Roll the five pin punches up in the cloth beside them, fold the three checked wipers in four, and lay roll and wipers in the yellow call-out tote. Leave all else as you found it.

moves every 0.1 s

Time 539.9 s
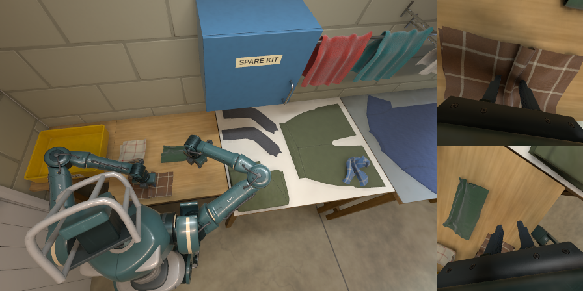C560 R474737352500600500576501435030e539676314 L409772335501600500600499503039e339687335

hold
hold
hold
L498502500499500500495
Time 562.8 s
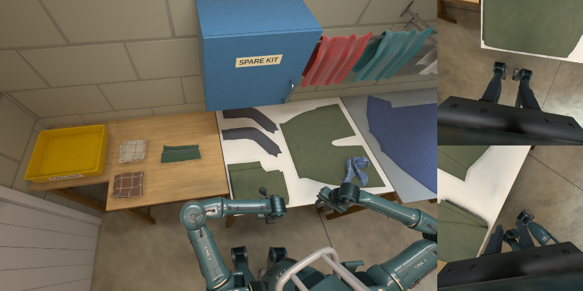C560 R626737301500600500575500433030e689676262 L556738289500600500600500506040e481676280

B500459500
B500459500
B500459500
B500460500
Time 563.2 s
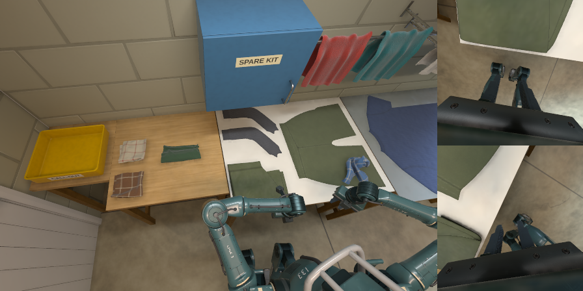C560 R644737302500600500575500433030e708676263 L574738290500600500600500506040e499676281

B500460500
B500460500
B500460500
B500460500
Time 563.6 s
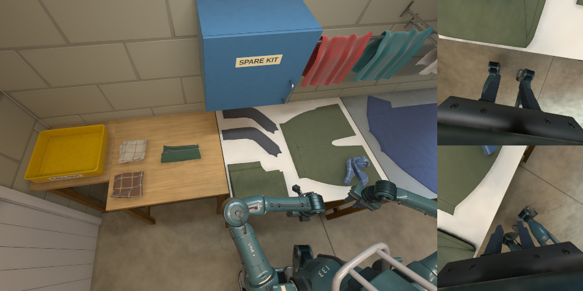C560 R661737304500600500575500433030e725676264 L592738291500600500600500506040e517676282

B500461500
B500461500
B500462500
B500463500
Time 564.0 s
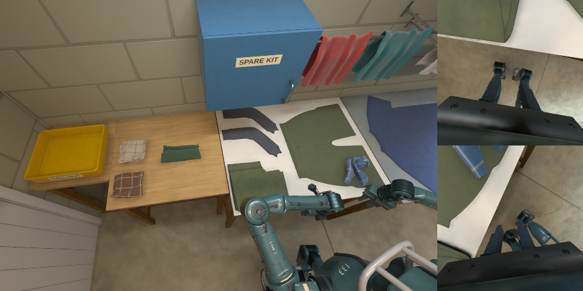C560 R678737305500600500575500433030e742676265 L609738292500600500600500506040e534676284

B500464500
B500464500
B500465500
B500466500
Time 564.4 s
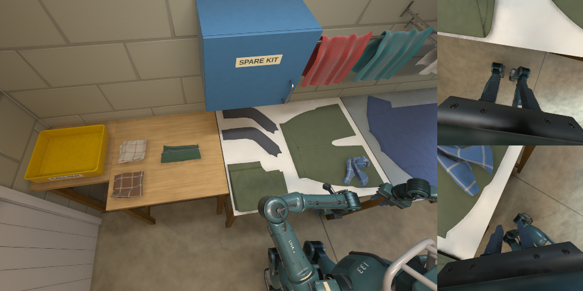C560 R694737306500600500575500433030e758676267 L625738293500600500600500506040e550676285

B500467500
B500468500
B500469500
B500470500
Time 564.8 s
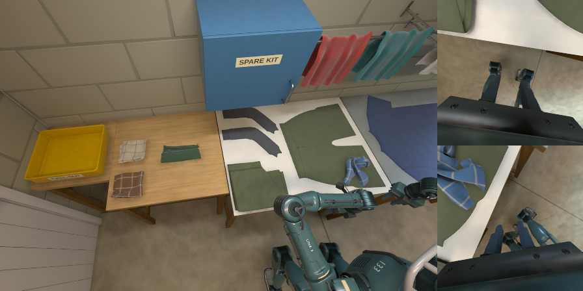C560 R708737307500600500575500433030e772676268 L639738294500600500600500506040e564676286

B500471500
B500473500
B500475500
B501475500
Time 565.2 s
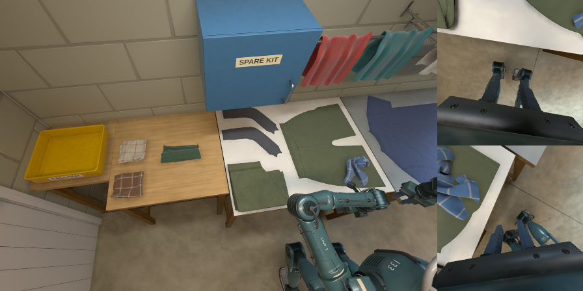C560 R720737308500600500575500433030e784676268 L651738295500600500600500506040e576676287

B501477500
B500478500
B499479500
B500481500
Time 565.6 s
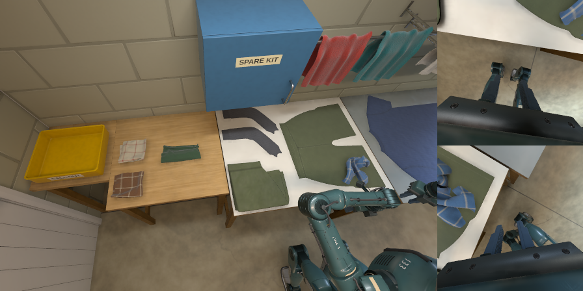C560 R730737309500600500575500433030e794676269 L661738296500600500600500506040e586676287

B500483500
B500484500
B500485500
B500487500
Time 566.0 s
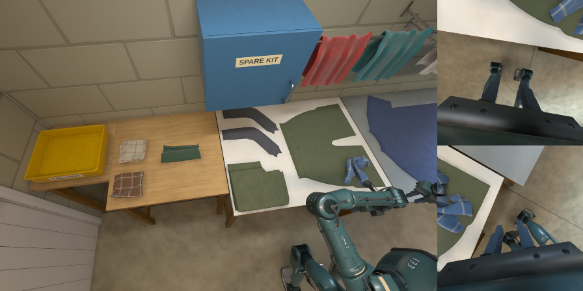C560 R737737309500600500575500433030e801676270 L668738297500600500600500506040e593676288

B500489500
B500490500
B500492500
B500494500
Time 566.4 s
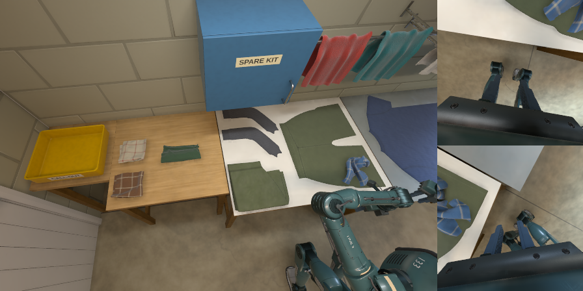C560 R742737310500600500575500433030e806676270 L673738297500600500600500506040e597676288

B500495500
hold
hold
hold
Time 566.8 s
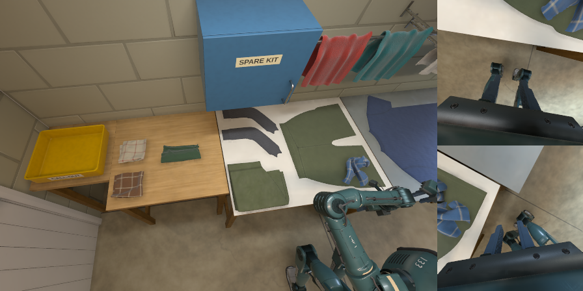C560 R743737310500600500575500433030e807676270 L674738297500600500600500506040e599676288

hold
hold
hold
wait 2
L504503503498494496500
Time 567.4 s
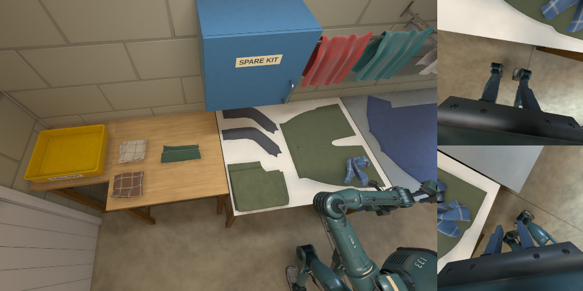C560 R743737310500600500575500433030e807676270 L674738297501600500600499507040e599676288

L508506506497487492503
L509508508496485491500
L509508508496485491500
L509507508497485491500
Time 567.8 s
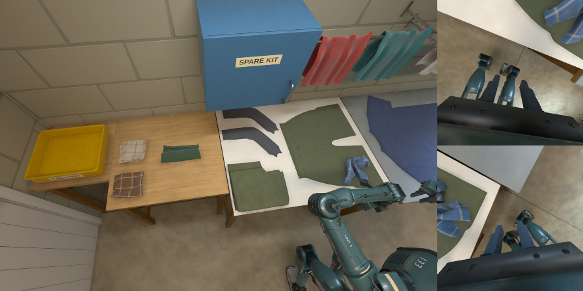C560 R743737310500600500575500433030e807676270 L677741300513599496596489527043e596681289

L509507508497485491500
L509507508496485491500
L509507508496485491503
L509507509496485491500
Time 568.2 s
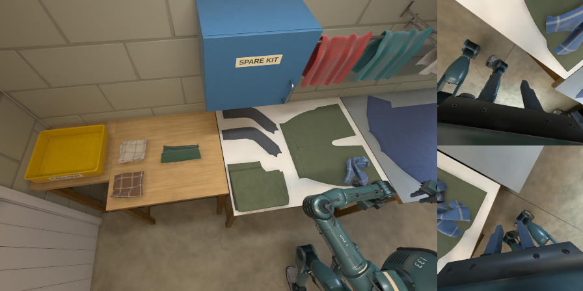C560 R743737310500600500575500433030e807676270 L681744304527596495585479549046e593686288

L509507509496485491500
L509506509497485491500e494508498
L509506508497485491503e495507498
L509507508496485491500e494509498
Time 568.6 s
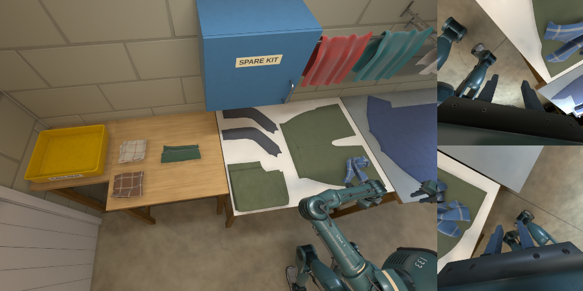C560 R743737310500600500575500433030e807675270 L686747308543590497565471570049e590690288

L508507509496486491500e494510498
L508506510497485491500
L509506509497485491500
L509506509497485491500
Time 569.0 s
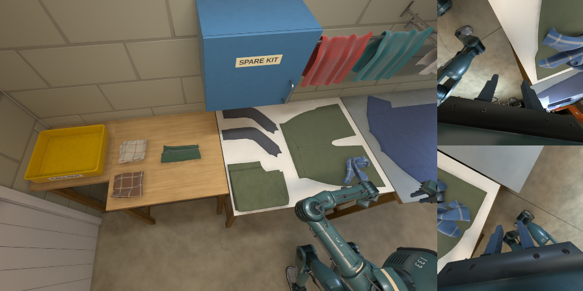C560 R743737310500600500575500433030e807675270 L690750312555584503543468584049e588694287

L508506510496485491504
L508506510496485491500
L508507511497485491503
L508506510497485491500
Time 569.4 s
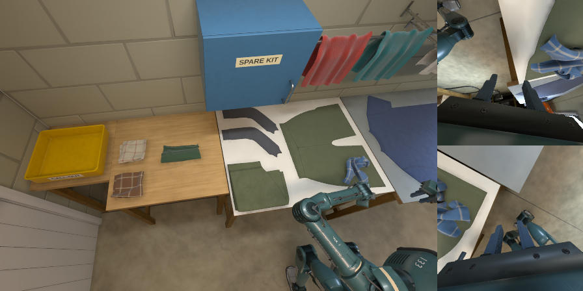C560 R743737310500600500575500433030e807675270 L693753317564576512519469593054e587698287

L507506510496485491500e500506500
L507506511496485491500
L508506510497485491503
L508505508497488492500e498537497
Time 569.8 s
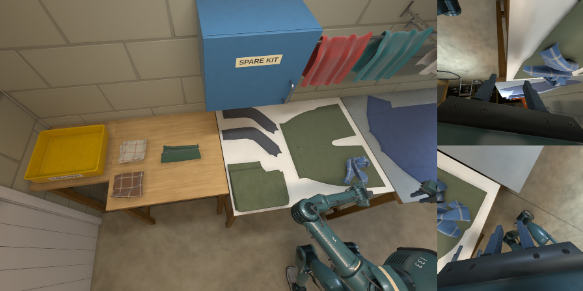C560 R743737310500600500575500433030e807675270 L697755321570568522494474596057e587702287

L507504506498490494500e500564492
L504504508498489494500e505579484
L504504510498488493500e515583478
L505506511497487492500e525580473
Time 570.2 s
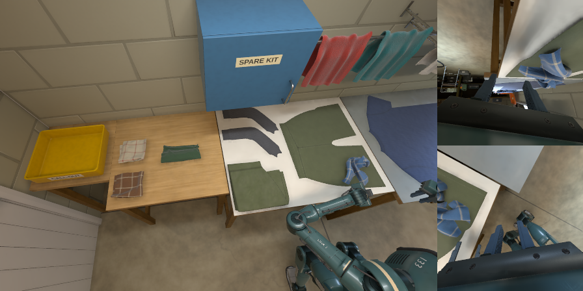C560 R743737310500600500575500433030e807676270 L699757324572562531476480595057e590733281

L506507511497485492503e533572470
L506506511497484491504e539563467
L506506511497485491500e543553467
L507506511497485491500e545544467
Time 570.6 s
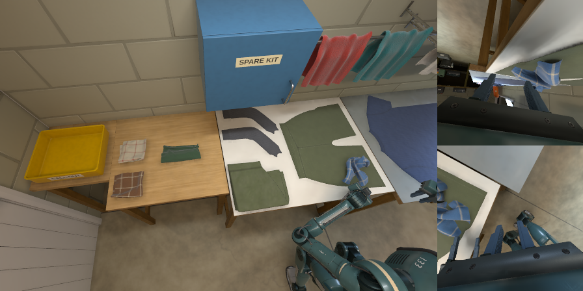C560 R743737310500600500575500433030e807676270 L701760329571556543455489589061e605761267

L508506511496485491500e547536468
L507506510497485491500e546527469
L505504506498490494500e532516478
L502501502
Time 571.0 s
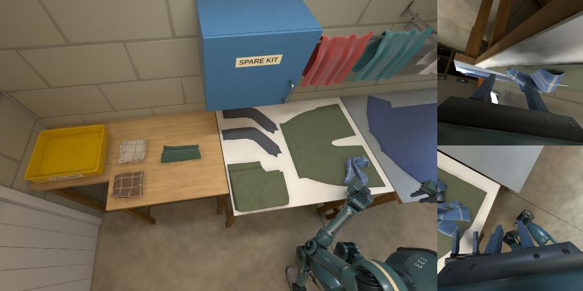C560 R743737310500600500575500433030e807675270 L703762332568550554438500578061e623773255

L501500501500499500500
hold
L501499499
hold
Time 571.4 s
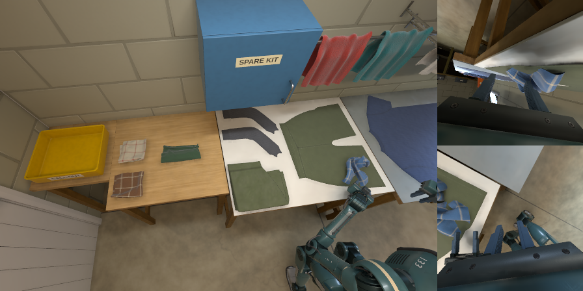C560 R743737310500600500575500433030e807675270 L703762333567550554437500578061e624773254

hold
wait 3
L504503504e509502498
L507506509e519504496
L509507510e523504495
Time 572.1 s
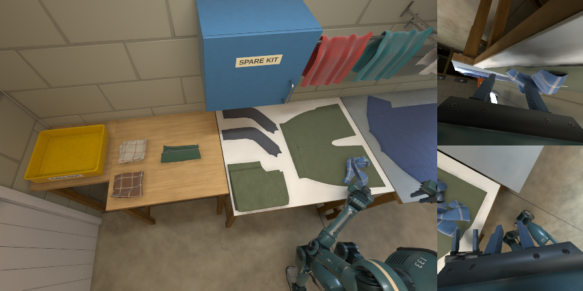C560 R743737310500600500575500433030e807675270 L705764334567550554437500578061e628774254

L508507509e521503495
L504504505e513501497
Le504501498
hold
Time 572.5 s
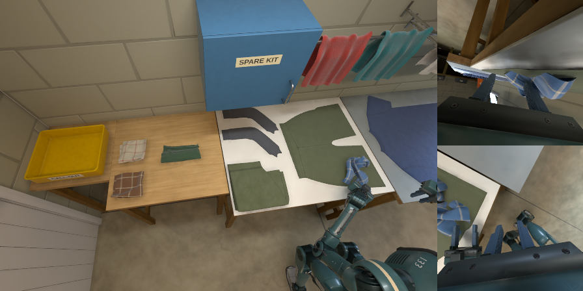C560 R743737310500600500575500433030e807675270 L707765337567550554437500578061e633774252

hold
hold
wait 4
L503502503e505500499
L505504505e510500498
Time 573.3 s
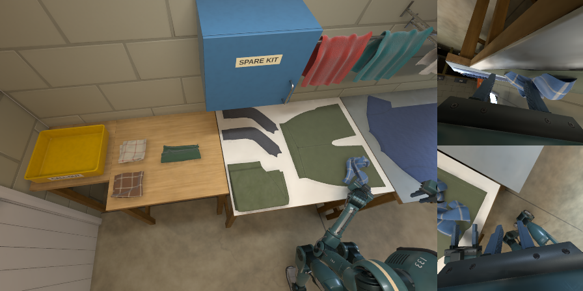C560 R743737310500600500575500433030e807675270 L708766337567550554437500578061e634774252

L506505506e512500497
L505506505500500500497e511500498
L506505505e508500499
L505505505
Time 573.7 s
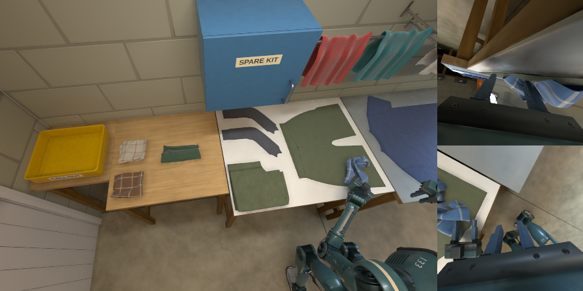C560 R743737310500600500575500433030e807675270 L710768339567550554437500578058e639774252

L503502503
L501501501
hold
L500500500500500500492
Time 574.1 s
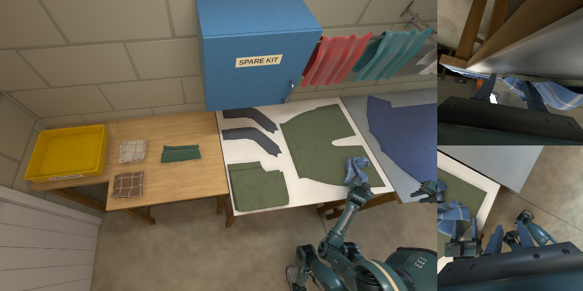C560 R743737310500600500575500433030e807675270 L711769340567550554437500578057e640774252

hold
hold
hold
L500500500500500500493
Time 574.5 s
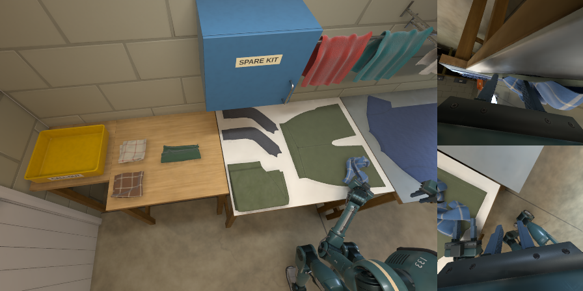C560 R743737310500600500575500433030e807675270 L711769340567550554437500578046e640774252

hold
L500500500500500500492
hold
L500500500500500500490
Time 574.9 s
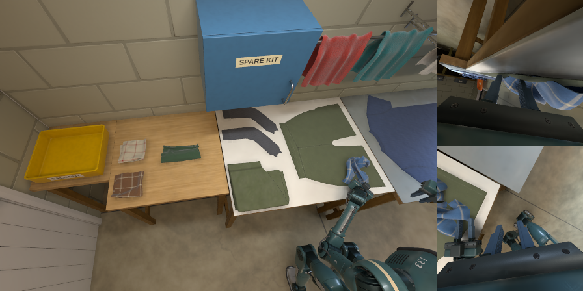C560 R743737310500600500575500433030e807675270 L711769340567550554437500578031e640774252

L500500500500500500490
hold
hold
L500500500500500500494
hold
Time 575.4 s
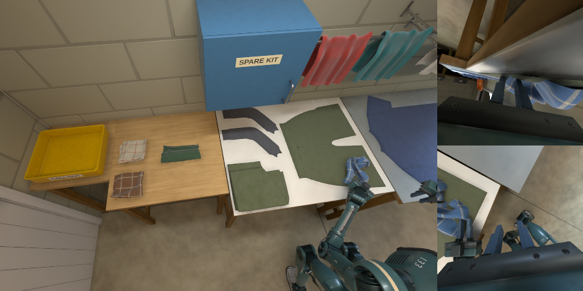C560 R743737310500600500575500433030e807675270 L711769340567550554437500578019e640774252

hold
hold
L500500500500500500491
L500500500500500500491
hold
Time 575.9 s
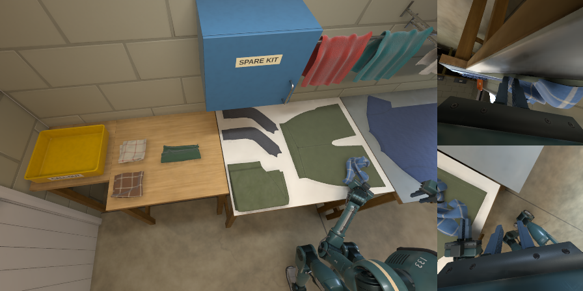C560 R743737310500600500575500433030e807675270 L711769340567550554437500578010e640774252

hold
L500500500500500500497
hold
hold
hold
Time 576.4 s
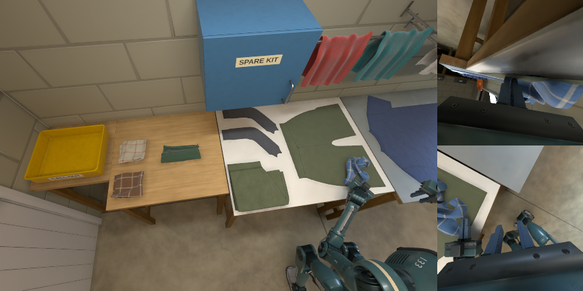C560 R743737310500600500575500433030e807675270 L711769340567550554437500578004e640774252

L500500500500500500495
hold
hold
hold
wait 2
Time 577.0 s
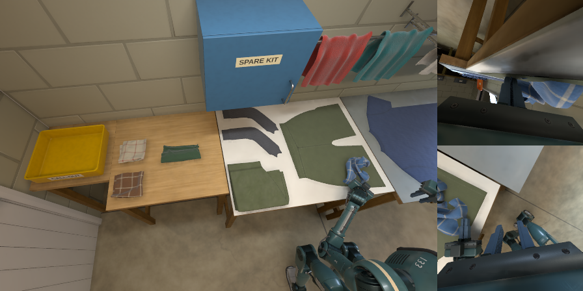C560 R743737310500600500575500433030e807675270 L711769340567550554437500578002e640774252

L500493500
L500486500
L500482500
L500483500
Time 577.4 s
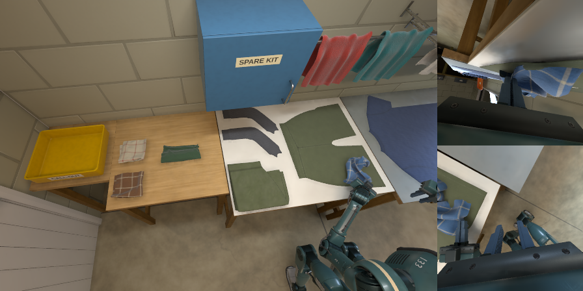C560 R743737310500600500575500433030e807675270 L711763340567550554437500578002e641773254

L500483500
L500484500
L500490500
hold
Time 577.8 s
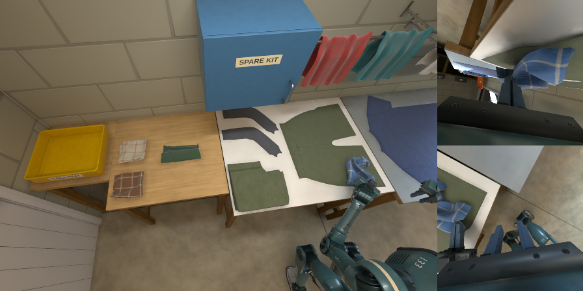C560 R743737310500600500575500433030e807675270 L711758340567550554437500578002e642772257

hold
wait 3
L500501500
hold
hold
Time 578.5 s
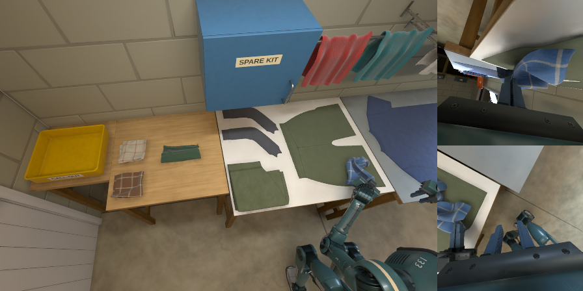C560 R743737310500600500575500433030e807675270 L711758340567550554437500578002e642772256

hold
hold
L499482501502504506500
L499465501504507513500e497480536
L498459500505509516500
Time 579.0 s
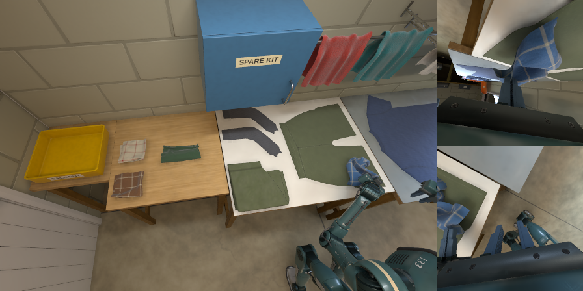C560 R743737310500600500575500433030e807675270 L711748340564556552443489582002e642768264

L497462500505510516500
L497461500505511516500
L497462500504510515500
L496463499504511515500
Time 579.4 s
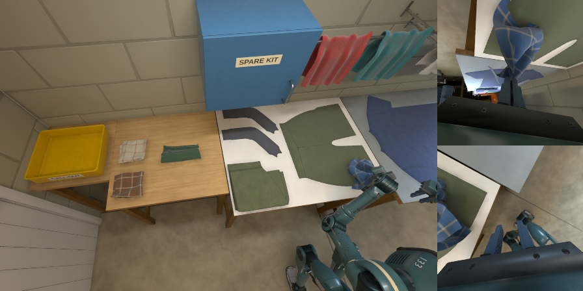C560 R743737310500600500575500433030e807675270 L709731340558567547462472588002e642754280

L495465499504512514500
L494466499503512514500e498462526
L494466499503512514500e492457526
L493468498503512513500e485456523
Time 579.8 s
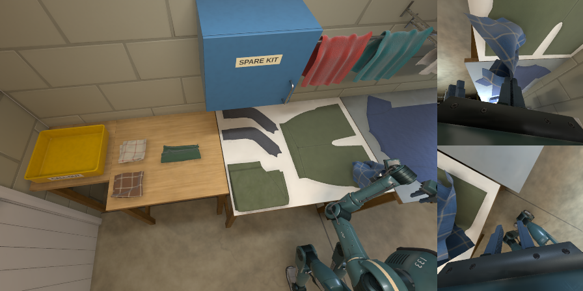C560 R743737310500600500575500433030e807676270 L707716340550576541485461591002e641737292

L493469498503513513500e481451521
L492470498503514512500e481450517
L491471497502514512500e483452512
L491472497502514512500e486452508
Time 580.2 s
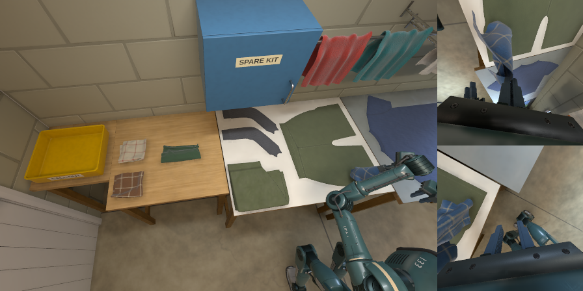C560 R743737310500600500575500433030e807676270 L703704339543584534512457589002e633715300

L491472497502514511500e486454504
Re500499500 L490474496502514510500e489458501
L489475496501515510500e493460499
L488476496501515510500e494463497
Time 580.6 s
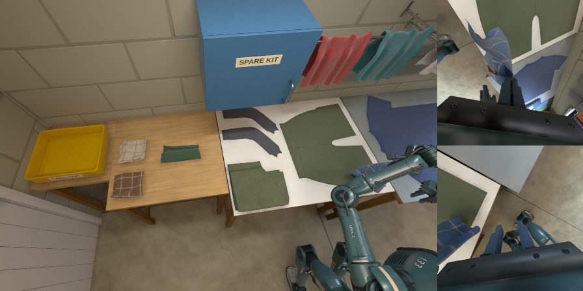C560 R743737310500600500575500433030e807675270 L699692337536589528538459583002e629697300

L488476495501515510500e495464495
L487478495501515510500e497467494
L486479495501515510500e496469492
L486481495500515509500e495471491
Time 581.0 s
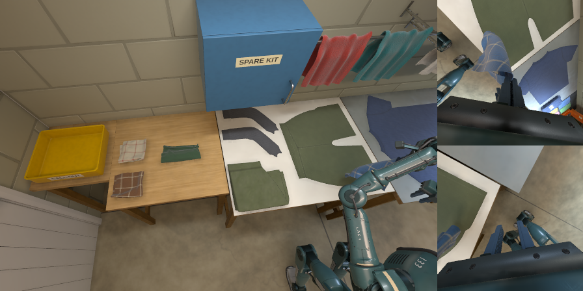C560 R743737310500600500575500433030e807676270 L693683335528593523561465571002e626682298

L486481495500516508500e497473491
L485482495500516508500e497475491
R499500500499500501500 L484483494500516508500e496477490
R492498501497503506500 L483484494500516508500e497479490
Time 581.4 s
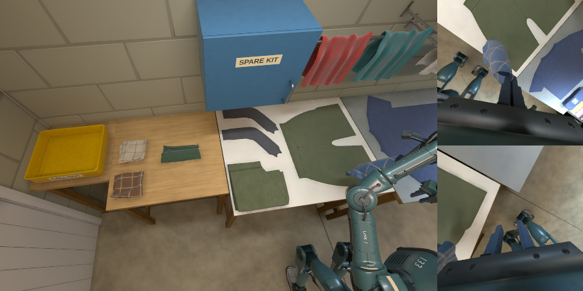C560 R742737310498600499574501433030e807675270 L686675333521596517580473553002e625671294

R485496502495505511500 L483485494499516508500e496480488
R483496502493506514500 L482486494499516507500e494477487
R482495501493506515500 L481487493499516507500e492476485
R482495501493506514500 L481488493499516506500e492477484
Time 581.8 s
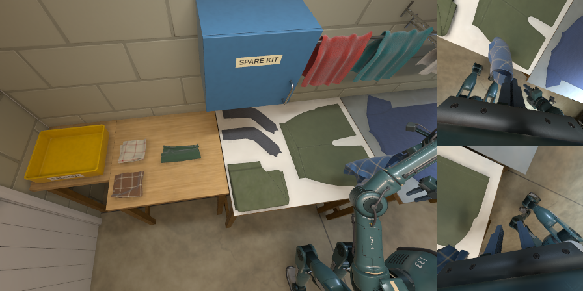C560 R735735310477597491567509426030e807678271 L678669330514598512593483532002e622661288

R482495502493506514500 L480489493498517506500e492478483
R482495503493506514500 L479490493498517505500e492480483
R482494503493506515503 L479491492498516505500e491482483
R482494502493506514500 L479492492498516505500e492484483
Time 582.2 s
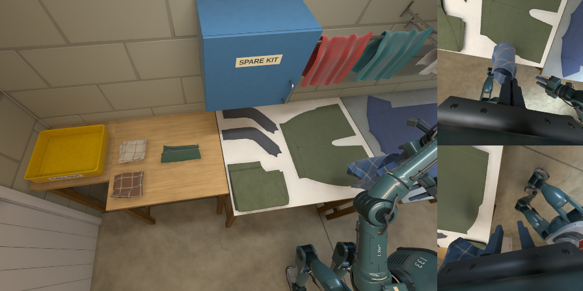C560 R727732312456588484557514419033e808681272 L669665327509599507599491508002e618652281

R483494502493506514500 L478493492498517504500e491485483
R483494503493506514500 L476494492498517504500e491486482
R483493503493506515500 L476495492498517504500e491488482
R482493503493506515500 L476496491498517503500e489489483
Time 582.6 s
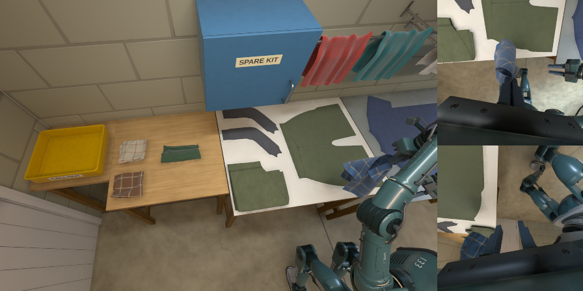C560 R719729313436574480546516413033e809684272 L658662324504600503598496483002e614646273

R483493503493506514500 L475497491499516503500e487491484
R483493503493506514500 L474498491499516503500e486493484
R483493503493506514500 L473499491498517502500e486494485
R483493503493506514500 L473500491498517501500e484496486
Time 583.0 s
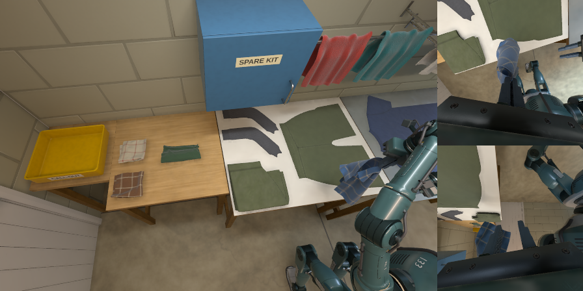C560 R712727314422559480536515408033e809689273 L648661321501600501592499462002e608642266

R483493504493506515500 L474501492499516501500e484498487
R484492504493506515500 L484501495500510501500e490499491
R485492504493506514500 L495500498
R485492504493506514500
